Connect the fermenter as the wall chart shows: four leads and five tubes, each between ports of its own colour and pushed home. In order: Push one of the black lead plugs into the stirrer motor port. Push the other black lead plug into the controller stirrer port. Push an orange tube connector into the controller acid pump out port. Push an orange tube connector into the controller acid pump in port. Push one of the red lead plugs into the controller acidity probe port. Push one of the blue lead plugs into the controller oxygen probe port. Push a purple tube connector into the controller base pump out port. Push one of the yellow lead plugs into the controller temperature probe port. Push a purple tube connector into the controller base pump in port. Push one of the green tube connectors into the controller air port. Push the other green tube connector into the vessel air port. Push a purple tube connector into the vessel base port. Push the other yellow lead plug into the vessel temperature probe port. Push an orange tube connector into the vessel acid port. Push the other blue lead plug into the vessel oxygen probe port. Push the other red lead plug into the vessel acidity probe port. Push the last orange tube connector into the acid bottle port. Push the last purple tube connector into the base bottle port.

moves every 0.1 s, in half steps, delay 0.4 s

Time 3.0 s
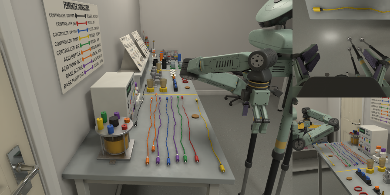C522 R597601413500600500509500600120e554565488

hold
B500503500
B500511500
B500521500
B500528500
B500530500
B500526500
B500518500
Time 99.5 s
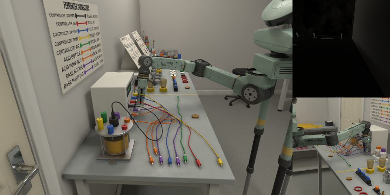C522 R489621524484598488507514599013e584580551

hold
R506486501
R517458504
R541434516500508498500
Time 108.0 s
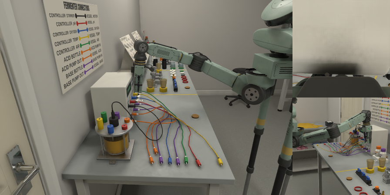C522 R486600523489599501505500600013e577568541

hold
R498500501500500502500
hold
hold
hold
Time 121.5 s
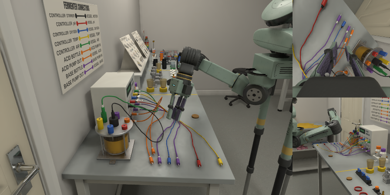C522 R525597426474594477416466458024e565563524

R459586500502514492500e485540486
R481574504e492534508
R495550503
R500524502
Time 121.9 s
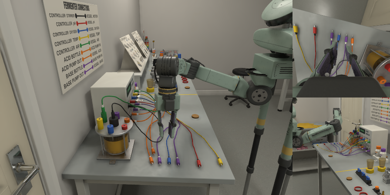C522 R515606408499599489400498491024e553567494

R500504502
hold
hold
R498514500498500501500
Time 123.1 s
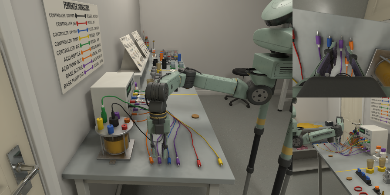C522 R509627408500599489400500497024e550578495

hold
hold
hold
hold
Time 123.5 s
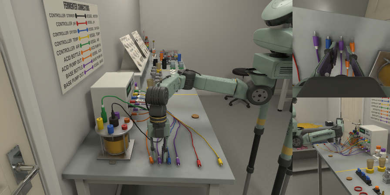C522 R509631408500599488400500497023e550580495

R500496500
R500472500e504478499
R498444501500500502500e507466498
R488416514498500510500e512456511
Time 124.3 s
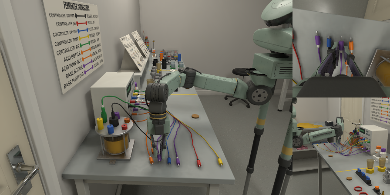C522 R509625408500599488400499497013e550576495

R472452532506452553500
R473458528510452552500
R475460527514452551500e530486555
R475460527520454552500e532482553
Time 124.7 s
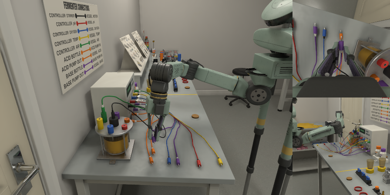C522 R503608415480597484403478486013e555568504

R475462527524456553500e531484549
R475464525528458554500e522506544
R475466525530460553500e516524543
R475466525534464554500
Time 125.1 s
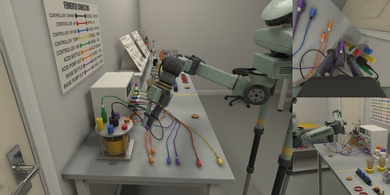C522 R498599421452585478428448454013e561565516

R473462526538468556500
R473462526540472555500
R473462528543474554500e519514533
R470460532545478554500e517516531
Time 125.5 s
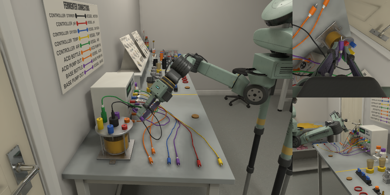C522 R493591426430567475468440426013e565565525

R465458535545482554500
R453454540543488554500
R444462544538492548500
R441500531524496530500
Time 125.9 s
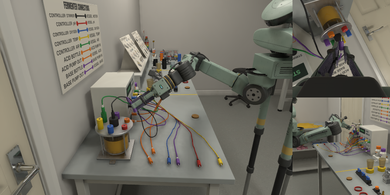C522 R487584432414544474507460409013e570565532

R447538516
R461552499
R476544496
R488526497500500500500
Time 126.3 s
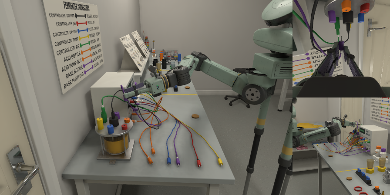C522 R478575440405518475525495403013e574565537

hold
hold
hold
R500502500
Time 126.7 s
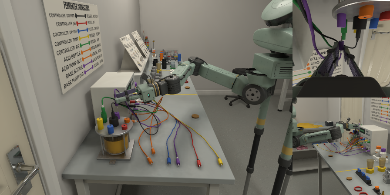C522 R469583441404513475525501403013e571573536

R500508500501500502500
R500512500503500503500
R500512500
R500512500
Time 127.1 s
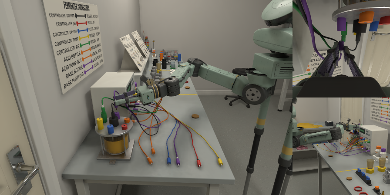C522 R469584441404514475525501403013e570574536

R500512500
R500512500
R500512500
R500512500
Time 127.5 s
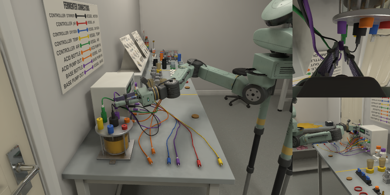C522 R469586441404513475525503403013e570575536

R500516500
R500518500
R500520500
R500520500
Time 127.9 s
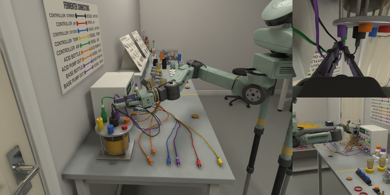C522 R469588441404512475525503403013e570577536

R500522500
R498526500
R498530500
R500526500
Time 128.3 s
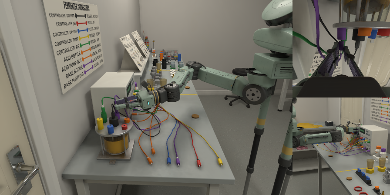C522 R469590441404511475525503403013e569579537

R498530500
R498536500
R498502500501500496500
hold
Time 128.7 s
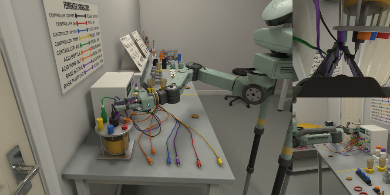C522 R469591441404510475525503403013e569581537

hold
R500500500
hold
hold
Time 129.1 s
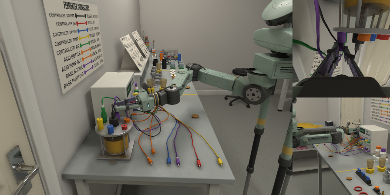C522 R469592441404511475525503403013e569582537

R500500500500500498511
hold
R500500500500500498500
hold
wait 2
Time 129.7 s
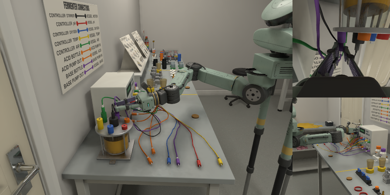C522 R469592441404511475525503403013e569580537

R512498503
R538492511
R571486519497500495500
R599486526491500487500
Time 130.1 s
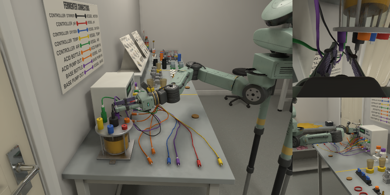C522 R469592441404512475525503403024e569579537

R616492530479504476500
R624498532468508461500
R623508534459512449500
R625518536453518439500
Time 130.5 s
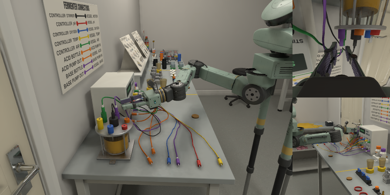C522 R478590444404514475525501403024e573578540

R618530533450524434500
R612538521450528432500e532502520
R605542501455534431500e504494501
R598538470459540430500e466476471
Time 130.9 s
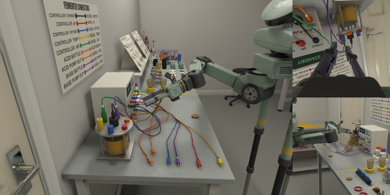C522 R504590451409534475515472405024e586574551

R586534441463544431500e436462443
R578528422467550430500e420448421
R574522415473556432500
R574518407479558433500
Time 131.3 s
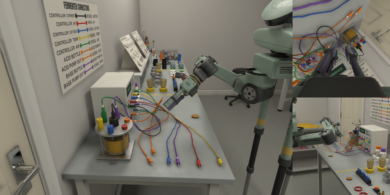C522 R526597454427564476477443421024e593574555

R573516402484560437500e413480384
R574516399490560440500e417492377
R575518395495558443500e433488377
R577520393500554451500e440500374
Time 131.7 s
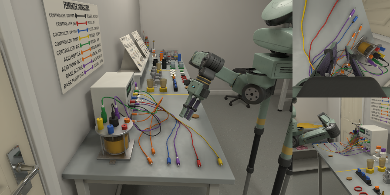C522 R542603438455587481427452451024e578566542

R571528402501544461500e447522386
R555546425502526476500
R535560451501514488500
R518560478
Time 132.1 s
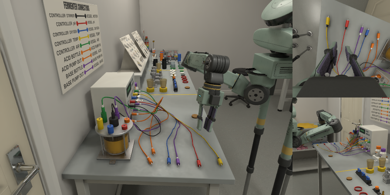C522 R557606417487598487401486491024e563561518

R506550493
R500528502
hold
hold
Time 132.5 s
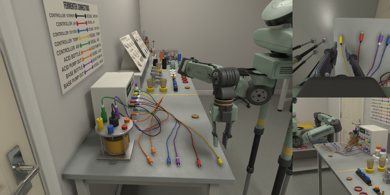C522 R567616403501600490400501508024e554565499

hold
R499504498500500502500
R497510497
R497508497500500502500
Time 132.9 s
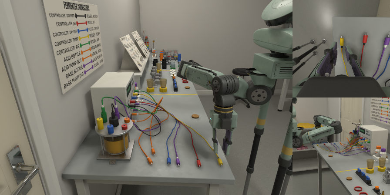C522 R567621403501599490400501508024e553569498

hold
R500500500
hold
R500502500
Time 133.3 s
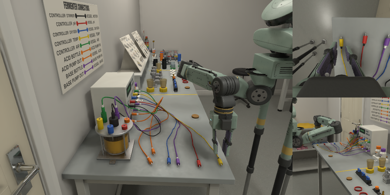C522 R567622403500599489400501508024e553569498

R502510500498498500500
R502522500496498501500
R501530502e500510510
R500532500
R500526500
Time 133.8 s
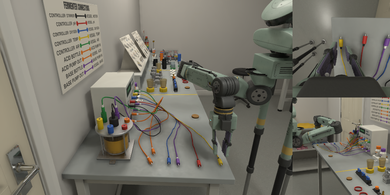C522 R567623403499599489400500508024e553570499

R500522500
R500514502
R500508500500500500476
R500504500
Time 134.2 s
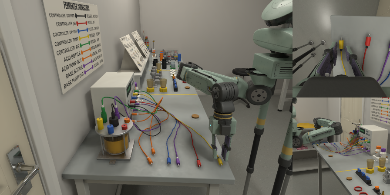C522 R567628403499599487400500507024e553571500

hold
hold
hold
hold
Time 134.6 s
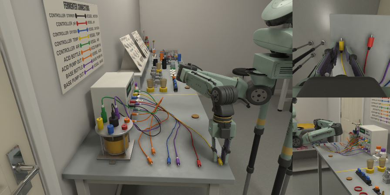C522 R567631403499599487400500507020e552573500

R498496500
R498472500
R494444499
R471424499505496505500e510458494
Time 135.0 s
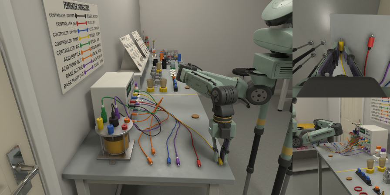C522 R567631403499599487400500507013e552573500

R442422500509490513500e512450484
R413432502517482523500e511450472
R396446504525476531500e512448458
R390454502534472539500e515442446
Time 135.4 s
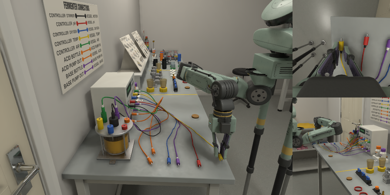C522 R566623403499599487400500507013e553571500

R394456503538470540500e516446442
R398456504542468541500e515456440
R402458505544468539500e506482442
R406460504548470538500e506486440
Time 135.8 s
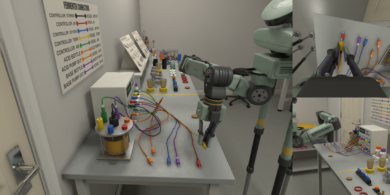C522 R545609404480598503403480489013e556559492

R407462502551472535500e510480441
R411460501554474534500e516472440
R409458503555476530500e518476443
R409460503555480528500e518484445
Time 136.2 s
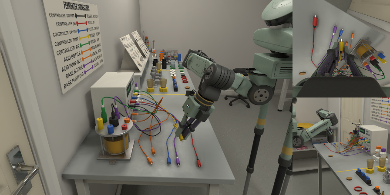C522 R527601405456587521414465463013e557553483

R404458504557482526500e506502448
R399454502559482527500e500516451
R394454503560486525500
R392456505556490522500
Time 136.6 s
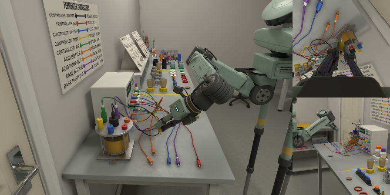C522 R506592405433561543431470435013e561549468

R388458506551492519500
R385470517538494513500e485542476
R390486531522496510500
R403506542
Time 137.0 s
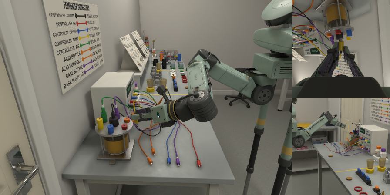C522 R485582406422529555440490421013e561552458

R419516544e476542521
R442518537
R458516529
R476508515
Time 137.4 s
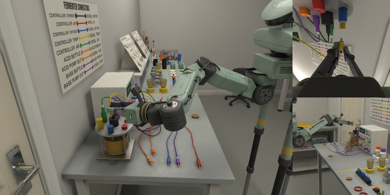C522 R466578411420515558441501419013e559558454

hold
R500502502
hold
R500500500
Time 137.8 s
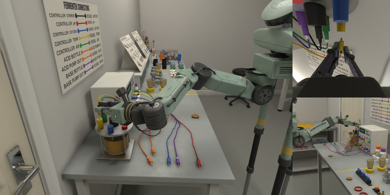C522 R455581418419514558442501419013e555565457

hold
R500502498502500500500
R500506500504500499500
R498510501504500499500
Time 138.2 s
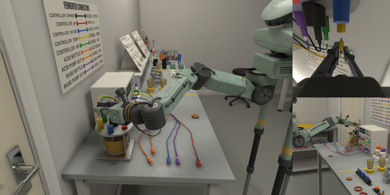C522 R454582419419514557442501418013e555565458

R498512501504500499500
R500512500
R502512500
R500512500
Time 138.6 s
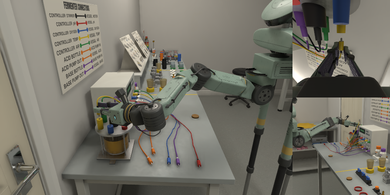C522 R454582418419513558442502418013e555566457

R500512500
R500512500
R498516500
R498518500
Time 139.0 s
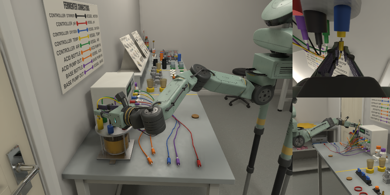C522 R454585419419512558442503418013e555567457

R498520500499500498500
R498524500
R498526500
R498530500
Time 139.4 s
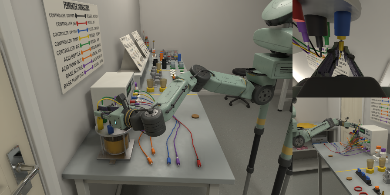C522 R454586419419511558442503419013e554568457

R498528500
R498532500
R498536500
R496504499499500496500
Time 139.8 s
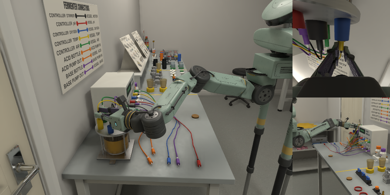C522 R454587419419511558442503419013e554569457

hold
hold
hold
hold
